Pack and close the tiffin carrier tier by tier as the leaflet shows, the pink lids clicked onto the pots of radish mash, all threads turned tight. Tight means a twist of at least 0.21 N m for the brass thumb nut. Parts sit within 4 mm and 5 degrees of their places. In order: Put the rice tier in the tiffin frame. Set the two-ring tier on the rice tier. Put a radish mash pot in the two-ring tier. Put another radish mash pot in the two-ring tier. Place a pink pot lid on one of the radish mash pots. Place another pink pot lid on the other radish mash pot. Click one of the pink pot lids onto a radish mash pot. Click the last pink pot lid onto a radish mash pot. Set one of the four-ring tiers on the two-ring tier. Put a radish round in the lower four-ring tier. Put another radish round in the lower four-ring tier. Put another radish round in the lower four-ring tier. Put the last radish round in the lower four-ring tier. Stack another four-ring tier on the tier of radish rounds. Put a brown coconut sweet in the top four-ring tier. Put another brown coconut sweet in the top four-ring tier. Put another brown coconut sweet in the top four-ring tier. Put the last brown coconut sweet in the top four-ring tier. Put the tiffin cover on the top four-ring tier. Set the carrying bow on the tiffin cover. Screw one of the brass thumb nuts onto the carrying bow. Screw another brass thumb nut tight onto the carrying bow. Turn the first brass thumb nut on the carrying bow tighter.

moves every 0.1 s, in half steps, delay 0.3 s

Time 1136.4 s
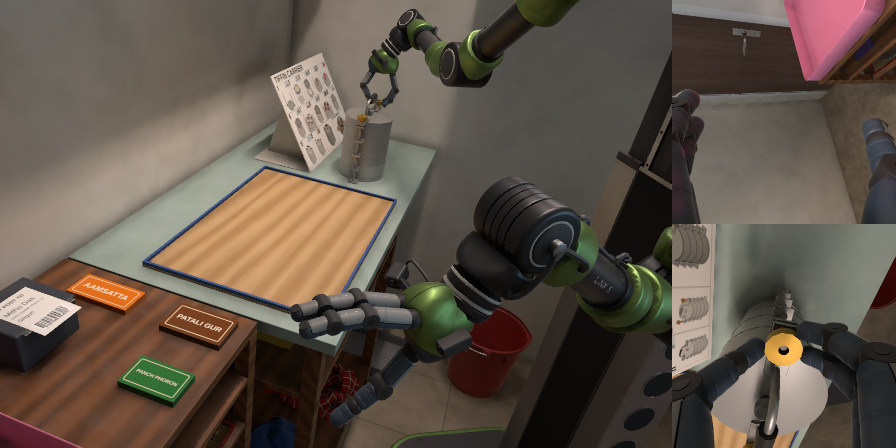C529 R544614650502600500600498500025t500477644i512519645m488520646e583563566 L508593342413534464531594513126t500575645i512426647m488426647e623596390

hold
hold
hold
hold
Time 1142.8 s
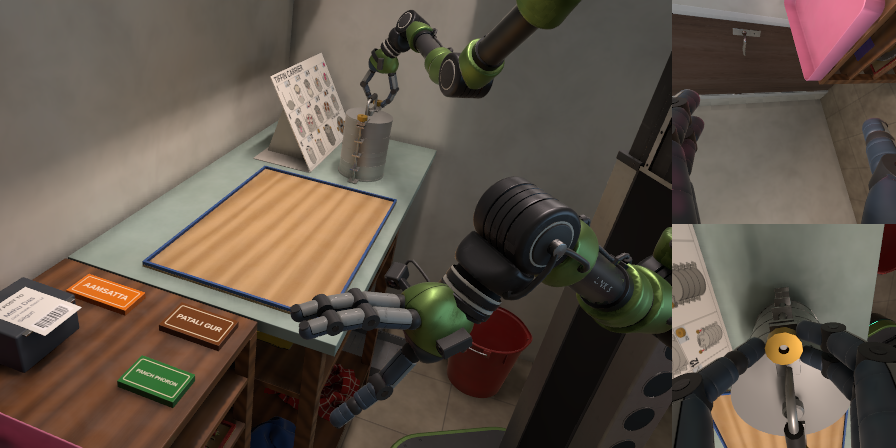C529 R544614650502600500597498475025t500476644i512518646m488519646e583568561 L508593342413534464531594513126t500575645i512426647m488426647e623596390

R502494496498398502500
R502494494498440502500t500502499
R502496494498474502500
hold
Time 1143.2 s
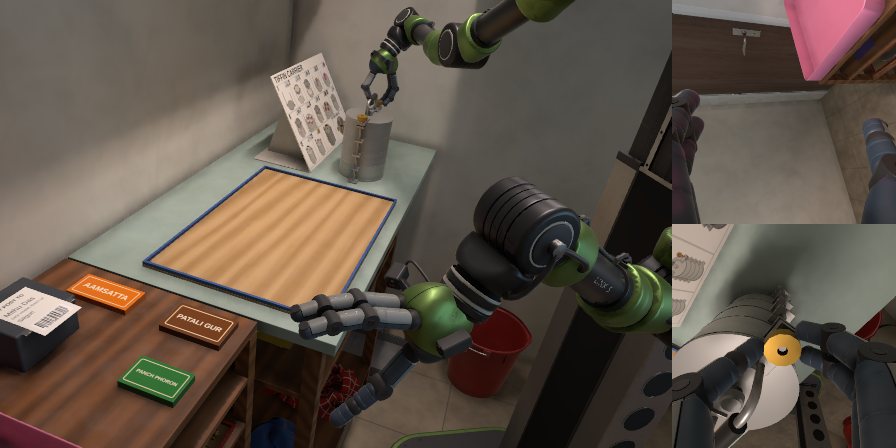C529 R544614650501600501587498550025t500476644i512517645m488519646e581554573 L508593342413534464531594513126t500575645i512426647m488426647e623596390

Rt500502500
hold
R502496498500502500500t500497502i500502501m500502501
R504496498500508500500t500508498i500493498m500493498
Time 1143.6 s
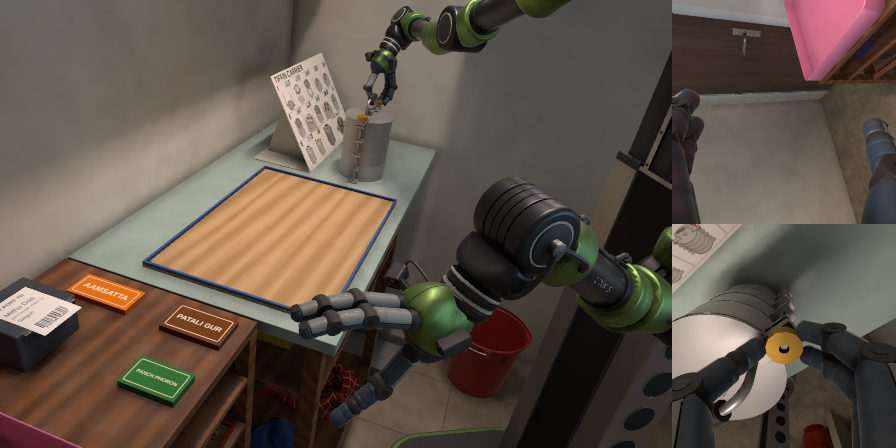C529 R544614650500600500576500565024t500477644i512518645m488519646e579546578 L508593342413534464531594513126t500575645i512426647m488426647e623596390

R504496498500522500500t500516494i500487496m500487496
R504498500500560500500t500518493i500485495m500485495
R504498500500596500500t500519492i500485494m500485494
R504498500500622502500t500519492m500485494
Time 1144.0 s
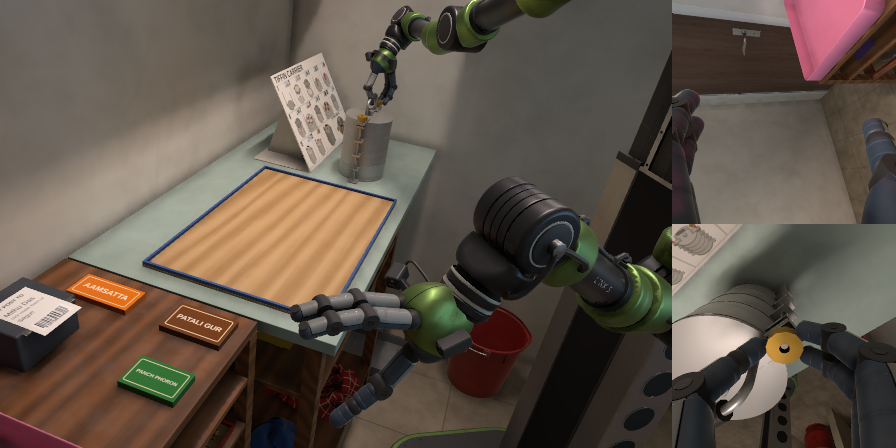C529 R544614650500600500578500563022t500479644i512517645m488518646e579546578 L508593342413534464531594513126t500575645i512426647m488426647e623596390

R502496498502634502500t500521491i500484494m500484494
R502496498502638502500t500522490i500483493m500483493
R502496498502638502500t500523490i500482493m500481493
R502496498502638502500m500482493
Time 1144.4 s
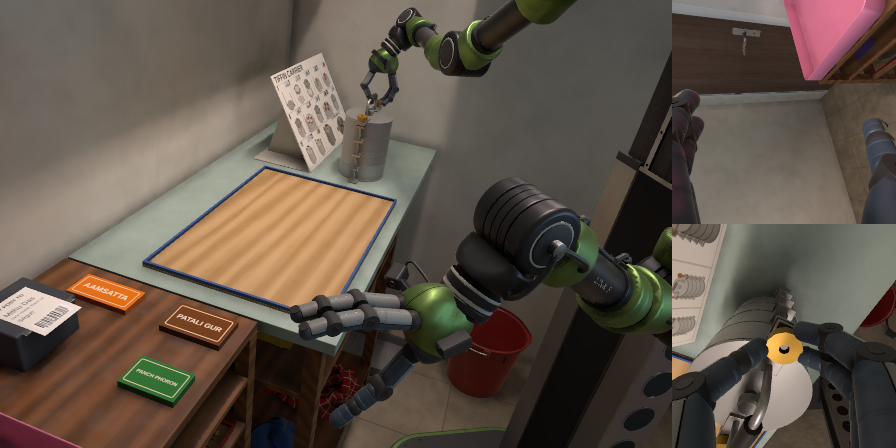C529 R544614650501600500599499514020t500479644i512516645m488517645e582558570 L508593342413534464531594513126t500575645i512426647m488426647e623596390

R502496500502626502500t500516494i500488496m500487496
Rt500505499i500496499m500496499
R502496500502524502500t500499500i500501500m500501500
R502498500502458500500t500498500i500501500m500501500
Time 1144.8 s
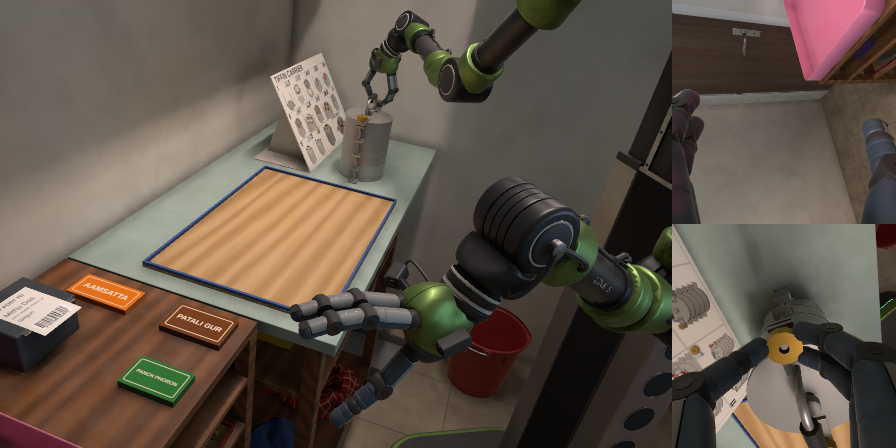C529 R544614650501600499579498438019t500480643i512515645m488517645e583571559 L508593342413534464531594513126t500575645i512426647m488426647e623596390

R502498498500408500500m500500499
R502498498500378500500
R500496498500366502500
R500496498500362504500i500500499
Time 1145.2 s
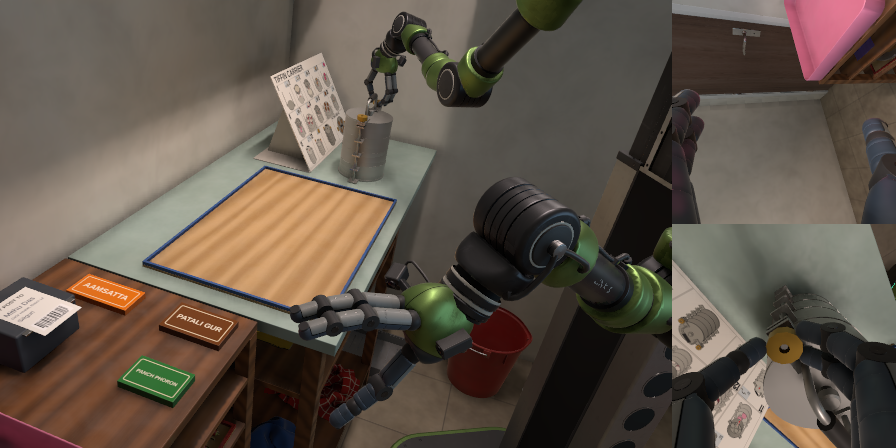C529 R544614650501600499573499431024t500477644i512518646m488519646e582573556 L508593342413534464531594513126t500575645i512426647m488426647e623596390

R500496498498364504500t500502499
R502496498498366504500
R502496496498376502500t500497501i500501501m500500501
R502494496498416502500t500507499i500495499m500495499
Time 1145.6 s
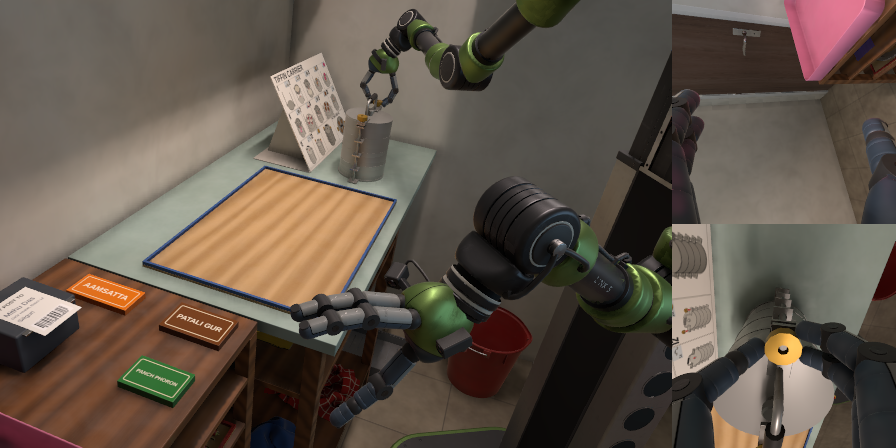C529 R544614650502600500600498501025t500476644i512518646m488519645e583565565 L508593342413534464531594513126t500575645i512426647m488426647e623596390

R502494494498466502500t500520493i500485495m500485495
R502496496500532502500t500531485i500477490m500477490
R504496498500584500500t500528486
R504496498500618500500t500527487m500477490
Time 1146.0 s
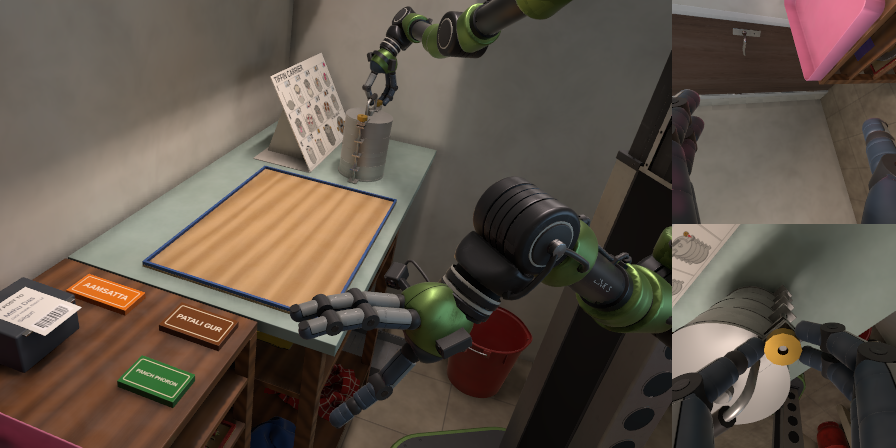C529 R544614650501600501582499557025t500476644i512517646m488519646e580548577 L508593342413534464531594513126t500575645i512426647m488426647e623596390

R504494498500632502500t500525489i500480492m500478491
R504494498500638502500t500524489i500481492m500479491
R502494498502640502500t500523490m500480492
R502494498502640502500i500482493m500481493
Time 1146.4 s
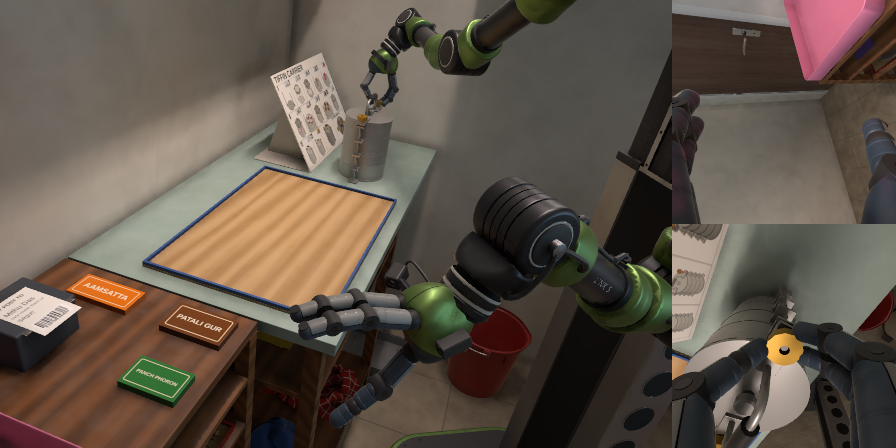C529 R544614650502600500598498518019t500480643i512515645m488517645e582558571 L508593342413534464531594513126t500575645i512426647m488426647e623596390

R502494498504634502500t500518493i500486495m500485495
R500494500504592502500t500507498i500494498m500494498
R500494500504538502500t500499500i500501500m500500499
R500496500502472502500t500498500i500501500m500501500
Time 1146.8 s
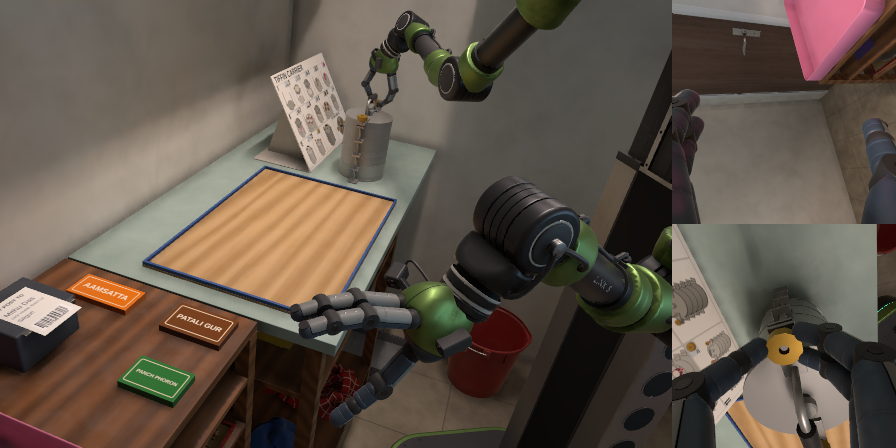C529 R544614650501600498581498442019t500479643i512515645m488517646e583570560 L508593342413534464531594513126t500575645i512426647m488426647e623596390

R502496498500418500500
R502498500500384500500
R502496500500368502500i500499499
R500496500500364502500t500501499m500500499
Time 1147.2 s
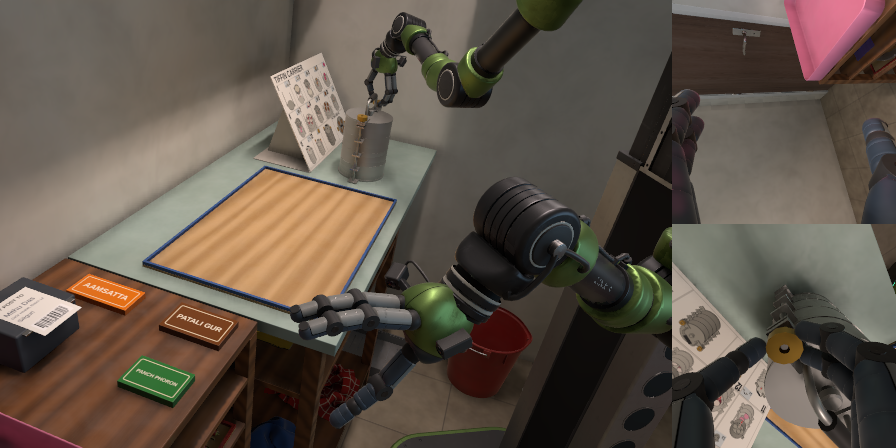C529 R544614650501600499571499429024t500477644i512517646m488519646e582573556 L508593342413534464531594513126t500575645i512426647m488426647e623596390

R502496500500362504500
R502496498500366504500
R502496498498372504500t500496502i500501501m500503501
R502494496498406502500t500505500i500496500m500496500
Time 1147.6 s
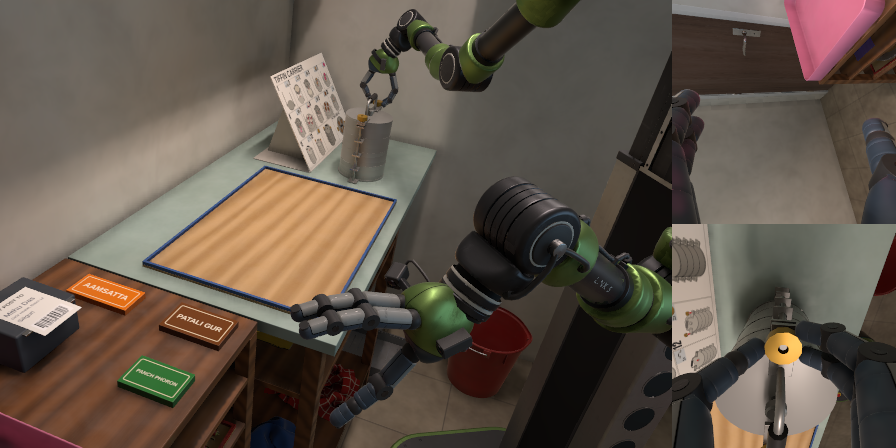C529 R544614650502600500599498486024t500477644i512517645m488519646e583565564 L508593342413534464531594513126t500575645i512426647m488426647e623596390

R500494494498454502500t500518494i500486495m500486496
R502496496500520500500t500530486i500477490m500476490
R502496498500576500500t500528486i500478490
R504496498500614500500t500527488m500477491
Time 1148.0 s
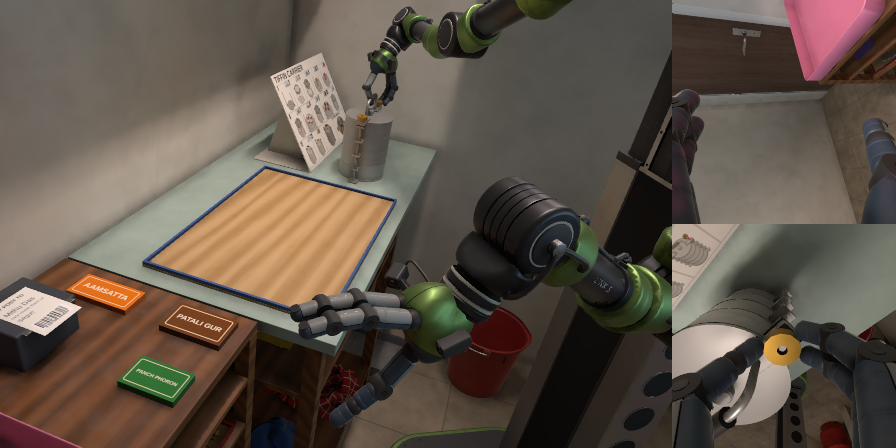C529 R544614650500600500581499559023t500477644i512516646m488518646e580549576 L508593342413534464531594513126t500575645i512426647m488426647e623596390

R504496496500630502500t500525489i500481492
R504496496500636502500t500524489i500482492m500478491
R502496496502638502500t500523491i500483493m500479492
R502496496502640502500t500522491i500484493m500480492
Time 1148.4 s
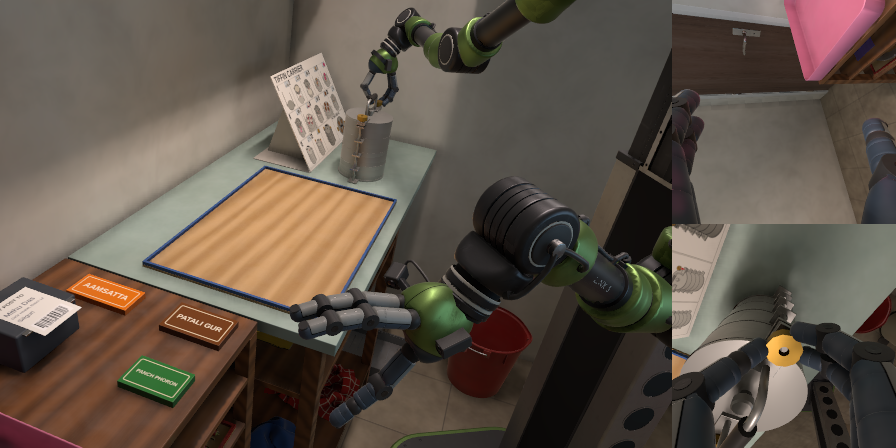C529 R544614650502600500598498522019t500480643i512513645m488517645e582556572 L508593342413534464531594513126t500575645i512426647m488426647e623596390

R500494496504638502500t500520492i500486494m500482493
R500494498504604504500t500509497i500493498m500492497
R498494498504552502500t500500499i500501500m500501500
R500496498502484502500t500498500i500501500m500502500
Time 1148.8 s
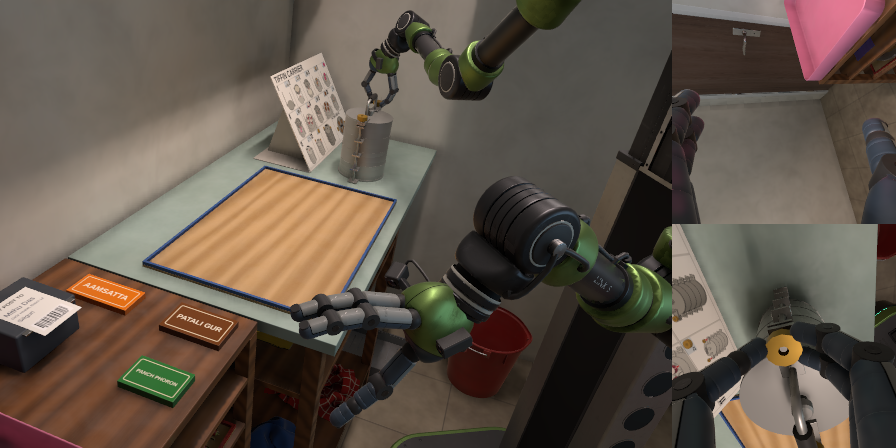C529 R544614650502600498584498445019t500479643i512513645m488517646e583569560 L508593342413534464531594513126t500575645i512426647m488426647e623596390

R500496498502426500500
R500496500500388500500
R500496500500370502500i500499499
R500496500500364504500t500501500i500498499
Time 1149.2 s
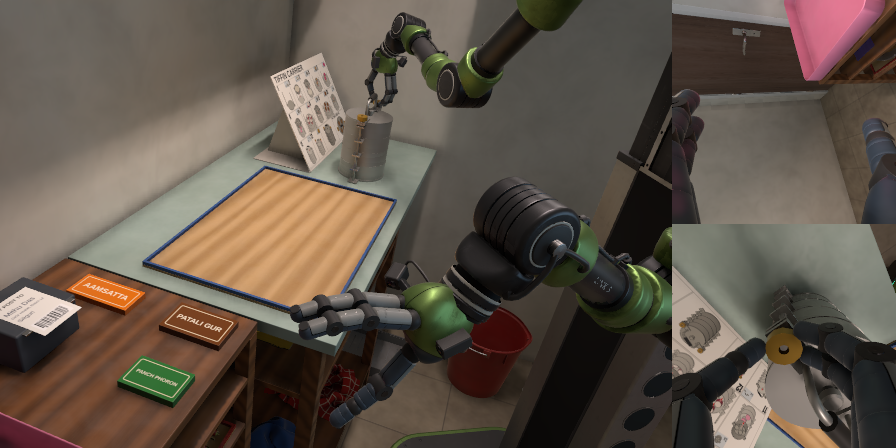C529 R544614650501600499569499428024t500477643i512516646m488519646e582573556 L508593342413534464531594513126t500575645i512426647m488426647e623596390

R502496500500364504500
R502496500500366504500i500497499
R500496498500370502500
R502494496498394502500i500497499
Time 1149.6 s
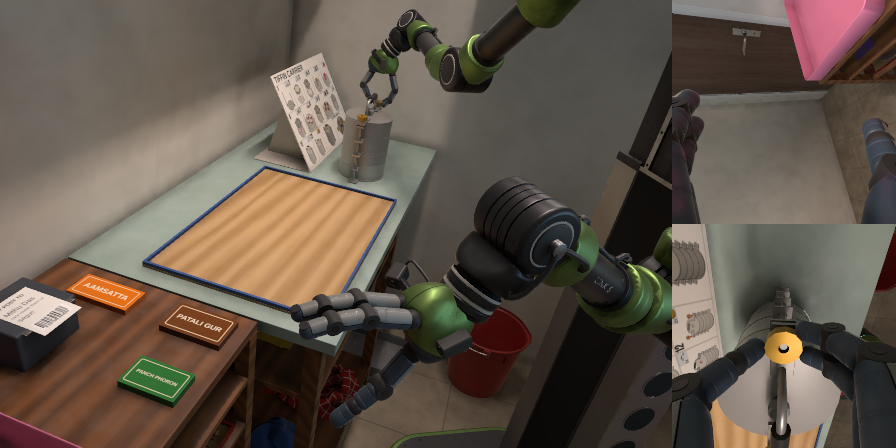C529 R544614650502600500599498483025t500476643i512517646m488519646e583566564 L508593342413534464531594513126t500575645i512426647m488426647e623596390

R502494494498434502500
Ri500497499
Rt500502499
hold
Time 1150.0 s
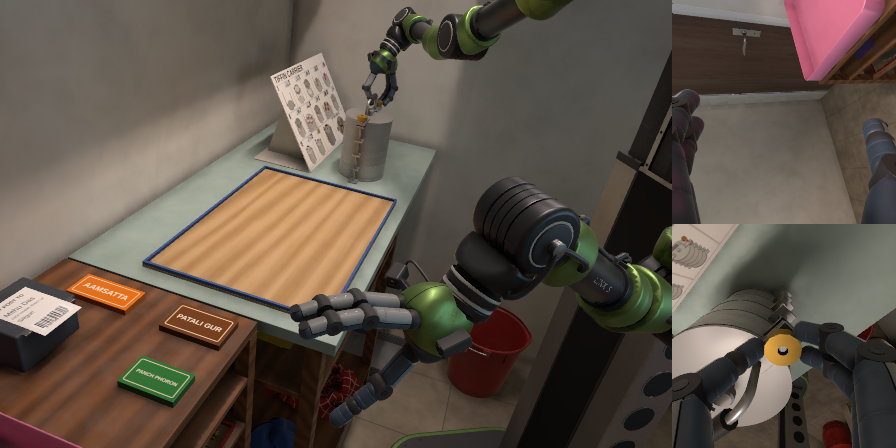C529 R544614650501600501581499559024t500476644i512516645m488520646e580550576 L508593342413534464531594513126t500575645i512426647m488426647e623596390

hold
R502496498500506500500t500497502i500501501m500502501
R502496498500520500500t500508498i500493498m500492498
R502498498502556500500t500521492i500483493m500482493
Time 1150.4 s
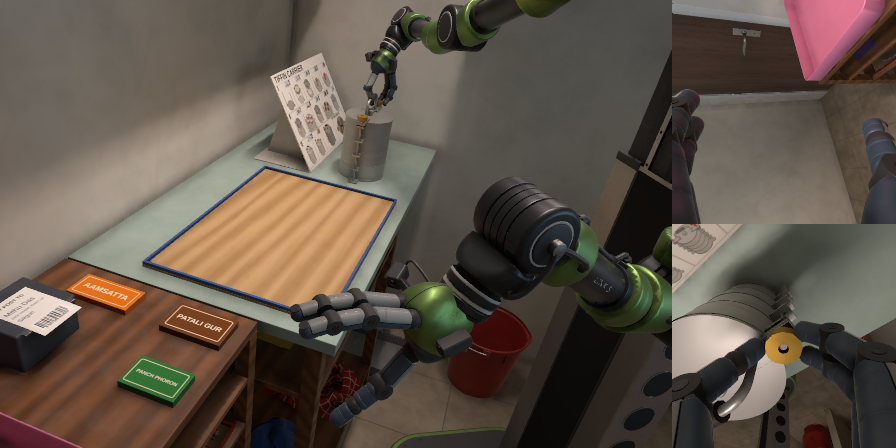C529 R544614650500600500576500565024t500477643i512517645m488520646e579545578 L508593342413534464531594513126t500575645i512426647m488426647e623596390

R502498498502594500500t500526488i500480491m500479491
R502496496500622500500t500521491i500483493m500482493
R502496496500634502500t500523491i500482493m500480493
R502496496500636502500t500525489i500480492m500478491
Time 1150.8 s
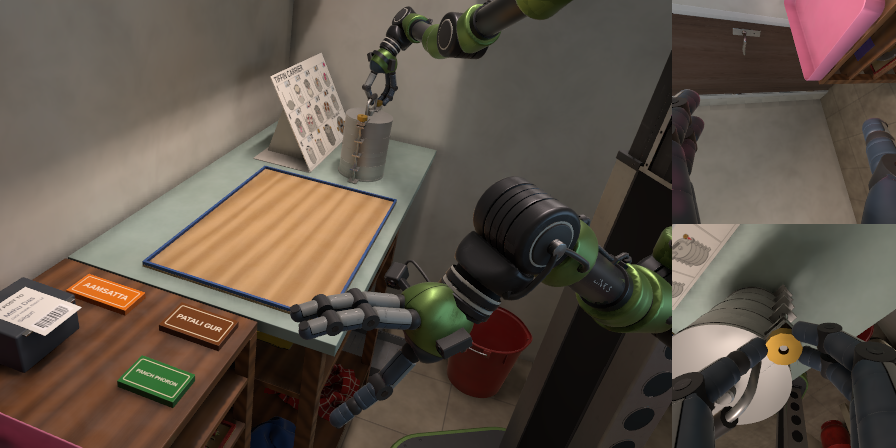C529 R544614650501600500587499549020t500479643i512514645m488518645e580549576 L508593342413534464531594513126t500575645i512426647m488426647e623596390

R502496496502636502500t500526488i500479491m500477490
R502496496502638502500t500524489i500480491m500478491
R500496498502630502500t500518493i500486494m500484494
R500496498504586502500t500506498i500495498m500495498
